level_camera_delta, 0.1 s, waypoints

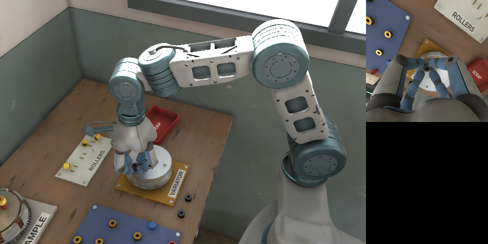R -87 672 546, 0 100 0, 54 0 84, 23, tips 0 -21 157, 21 0 157, 0 21 157, -21 0 158. Camera 764, 4 69 72, 100 -5 0

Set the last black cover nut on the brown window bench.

R500502500500500500491t500505500i496500500m500496500r506500500
